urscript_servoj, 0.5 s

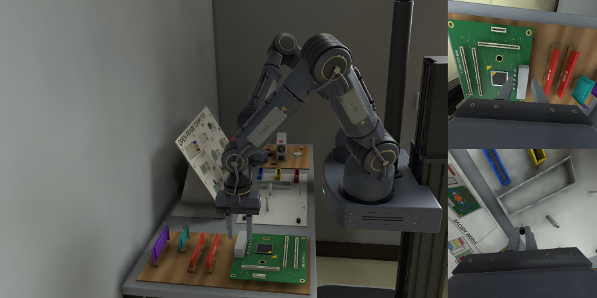R joints -9 51 21 104 -49 48 -4, 425 -24 48, 0 1 -100, -92 38 0, 11. L joints 21 27 -2 106 -26 42 -95, 411 371 75, -1 0 -100, 100 -1 -1, 38. Torso joints 499. Base. Camera 257 1326 679, 18 -92 -35, -98 -17 -5
servoj([-0.1596, 0.8906, 0.3614, 1.8071, -0.8521, 0.8373, -0.0655]) # right
rq_move(229) # right
servoj([0.3716, 0.4640, -0.0343, 1.8543, -0.4584, 0.7416, -1.6534]) # left
rq_move(167) # left
set_torso([0.499])
set_base([0.000, 0.000, 0.0000])

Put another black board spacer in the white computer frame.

servoj([-0.1619, 0.9268, 0.3371, 1.8023, -0.8766, 0.8031, -0.0524]) # right
rq_move(255) # right
